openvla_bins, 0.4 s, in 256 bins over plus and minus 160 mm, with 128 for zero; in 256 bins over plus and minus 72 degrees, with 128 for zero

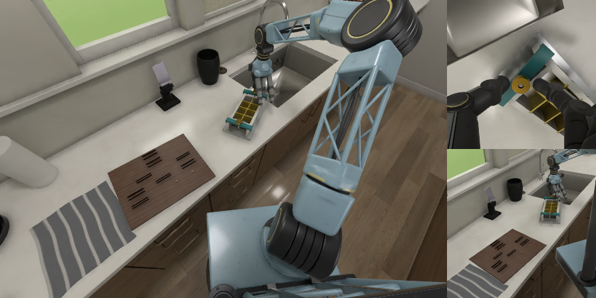R 183 -330 1008, 0 55 83, 27 80 -53, 35, tips 0 -30 176, 30 125 157, 0 28 178, -30 122 159. Camera 1675, 0 -55 -83

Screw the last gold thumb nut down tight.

126 129 128 128 128 128 57 128 128 128 128 128 128 128 128 128 128 128 128
